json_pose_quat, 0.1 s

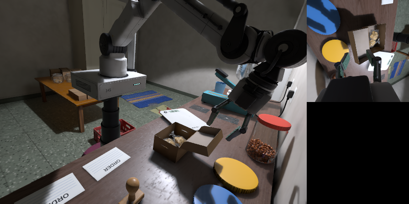R 764 -174 146, -34 0 -94, -94 0 34, 55. Camera 845 -625 376, -56 74 -38, 77 63 10
{"arm": {"position": [0.764, -0.174, 0.146], "rotation": [0.121, 0.696, -0.697, -0.121], "gripper": 0.055}}

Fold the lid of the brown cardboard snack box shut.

{"arm": {"position": [0.762, -0.175, 0.117]}}
